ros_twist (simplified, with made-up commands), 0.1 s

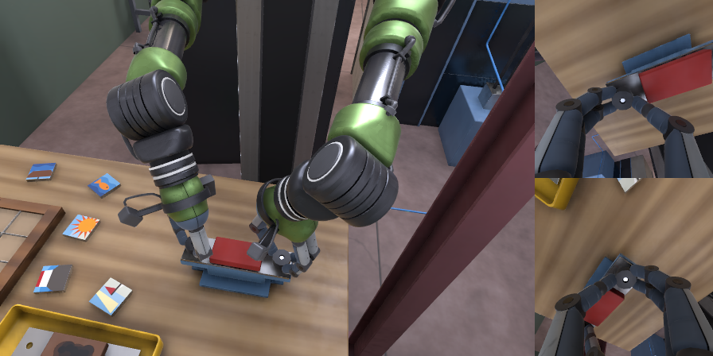R 480 -201 77, 0 0 -100, -88 -48 0, 18, tips 0 -17 145, 12 17 146, -12 18 146. L 509 -60 75, 0 1 -100, -65 -76 -1, 18, tips 0 18 144, 12 -18 146, -12 -16 146. Base. Camera 787 -119 558, -68 7 -73, 7 100 4

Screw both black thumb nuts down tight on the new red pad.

right_twist: {linear: {x: 0.000, y: 0.000, z: 0.000}, angular: {x: 0.00, y: 0.00, z: 0.00}}
right_gripper: {position: 0.003}
right_thumb: {thumb_x: 0.000, thumb_y: 0.000, thumb_z: 0.000}
right_index: {index_x: 0.000, index_y: 0.000, index_z: 0.000}
right_middle: {middle_x: 0.000, middle_y: 0.000, middle_z: 0.000}
left_twist: {linear: {x: 0.000, y: 0.000, z: 0.000}, angular: {x: 0.00, y: 0.00, z: 0.00}}
left_gripper: {position: 0.003}
left_thumb: {thumb_x: 0.000, thumb_y: 0.000, thumb_z: 0.000}
left_index: {index_x: 0.000, index_y: 0.000, index_z: 0.000}
left_middle: {middle_x: 0.000, middle_y: 0.000, middle_z: 0.000}
cmd_vel: {linear: {x: 0.000, y: 0.000}, angular: {z: 0.00}}
